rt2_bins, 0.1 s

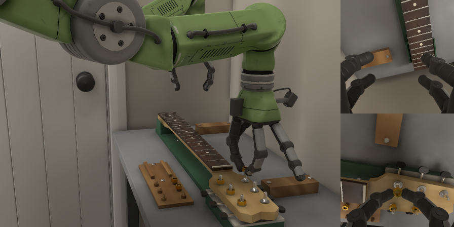R 475 -38 938, 0 -1 -100, 22 -97 1, 126, tips 18 -104 128, 18 103 128, -18 13 145, -18 -13 145. L 482 413 1014, 0 0 -100, -97 26 0, 66, tips 19 41 146, 18 -41 146, -18 -41 146, -18 41 146. Base. Camera 159 -706 1222, 22 94 -24, 97 -23 0

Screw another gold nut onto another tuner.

0 128 128 124 128 128 128 0 128 128 128 128 128 128 128 128 128 128 128 128 128 128 128 128 128 128 121 128 128 128 128 128 128 128 128 128 128 128 128 128 128 128
